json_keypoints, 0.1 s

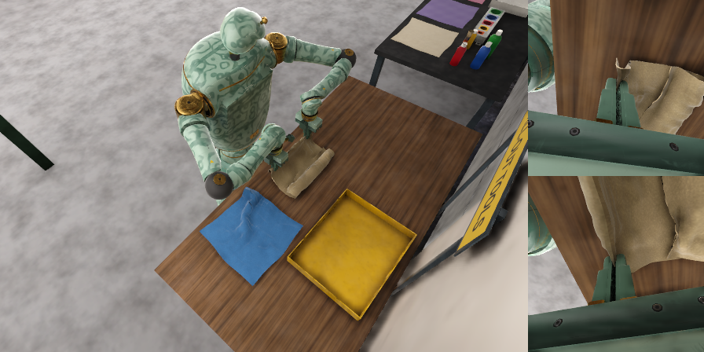R 353 -92 63, 0 1 -100, 100 -1 0, 2. L 357 137 65, 0 -1 -100, 100 -2 0, 3. Base. Camera 831 -649 1106, -39 39 -83, 76 65 -5
{"right": {"points": [353.2, -93.0, 182.9, 342.3, -92.2, 62.9, 364.7, -92.5, 62.9]}, "left": {"points": [356.5, 138.2, 184.5, 368.4, 136.8, 64.6, 345.6, 137.3, 64.5]}, "base": [0.0, 0.0, 0.000]}

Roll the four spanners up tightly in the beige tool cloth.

{"right": {"points": [388.3, -93.4, 217.5, 378.5, -92.9, 97.5, 398.5, -93.2, 97.5]}, "left": {"points": [391.9, 137.2, 219.1, 404.8, 136.0, 99.1, 379.3, 136.5, 99.0]}, "base": [-0.1, -0.1, 0.000]}
